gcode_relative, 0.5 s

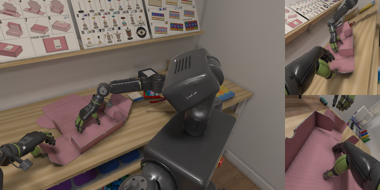R 559 -6 766, 1 2 -100, 27 96 2, 90, tips 15 -6 124, 21 99 125, 4 99 125, -13 100 122, -28 100 105. L 507 231 857, 11 -36 -93, -34 86 -37, 33, tips 15 -23 124, 21 -71 125, 4 -71 125, -12 -72 122, -27 -74 109. Base. Camera -79 387 1466, 49 -66 -57, -80 -61 2

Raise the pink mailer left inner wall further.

T1 G91 G1 X0.4 Y0.2 Z-0.3 A0.0 B0.0 C0.0 S75.2
T1 M100 (middle) -0.9 0.1 -0.1
T2 G91 G1 X22.4 Y28.9 Z-9.2 A-3.5 B-3.0 C-13.7 S34.1
